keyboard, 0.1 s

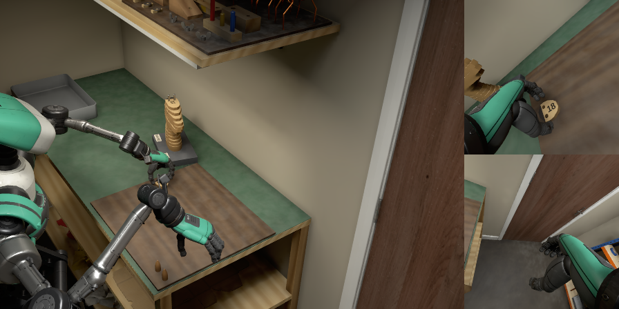R -54 970 995, 1 100 1, 100 -1 5, 61, tips 15 9 124, 21 85 126, 4 85 125, -12 86 122, -28 88 109. L -228 1209 1627, 2 100 2, -82 3 -58, 56, tips 15 -12 124, 24 -82 125, 6 -83 126, -10 -41 66, -22 -39 59. Base. Camera 1248, 2 56 83, 100 -3 0

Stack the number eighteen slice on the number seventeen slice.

L> f3 x9 thumb 0 -1 0 index 0 2 0 middle 0 2 0
